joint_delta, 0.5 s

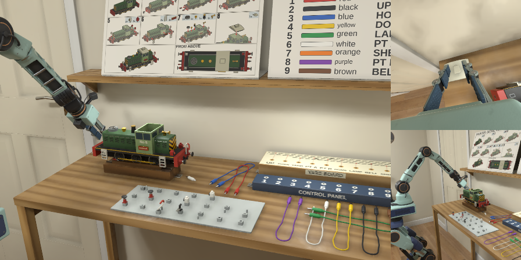R joints -3 35 1 101 -43 4 46, 713 34 883, 65 0 -76, 0 -100 0, 38. Torso joints 273. Base. Camera -535 -928 1376, 87 38 -31, 39 -92 -5

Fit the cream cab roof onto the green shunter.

R351554318505536390547500 B500500500
